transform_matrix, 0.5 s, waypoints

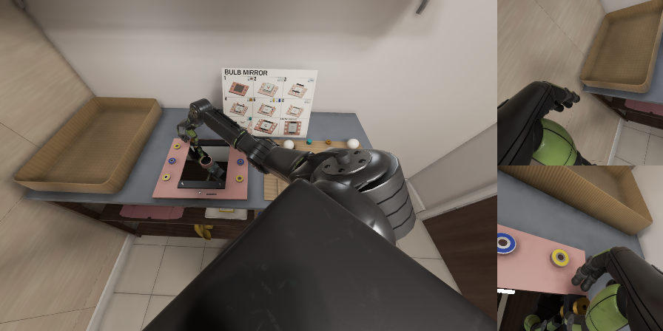R 653 -230 45, 0 0 -100, 93 36 0, 35, tips 13 21 124, 24 70 125, 6 71 125, -10 40 66, -22 39 59. L 442 273 450, 0 0 -100, -100 0 0, 96, tips 15 12 123, 21 -106 124, 4 -106 125, -13 -107 122, -28 -104 102. Base. Head -44 55. Camera 76 -50 618, 41 -40 -82, -69 -72 0
right matrix: -0.356 0.934 0.001 0.653 0.934 0.356 0.000 -0.230 0.000 0.001 -1.000 0.045; gripper: 0.035; thumb: 0.013 0.021 0.124; index: 0.024 0.070 0.125; middle: 0.006 0.071 0.125; ring: -0.010 0.040 0.066; little: -0.022 0.039 0.059
left matrix: 0.000 -1.000 -0.003 0.442 -1.000 0.000 -0.001 0.273 0.001 0.003 -1.000 0.450; gripper: 0.096; thumb: 0.015 0.012 0.123; index: 0.021 -0.106 0.124; middle: 0.004 -0.106 0.125; ring: -0.013 -0.107 0.122; little: -0.028 -0.104 0.102
base: 0.000 0.000 0.000
head: -0.768 0.961

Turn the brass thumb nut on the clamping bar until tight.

right matrix: -0.370 0.929 0.004 0.654 0.929 0.370 -0.002 -0.266 -0.004 0.003 -1.000 0.044; gripper: 0.032; thumb: 0.015 0.023 0.124; index: 0.023 0.071 0.125; middle: 0.006 0.070 0.125; ring: -0.010 0.041 0.066; little: -0.021 0.039 0.059
left matrix: 0.001 -1.000 -0.001 0.442 -1.000 -0.001 -0.001 0.274 0.001 0.001 -1.000 0.450
base: 0.000 0.000 0.001
head: -0.765 0.961
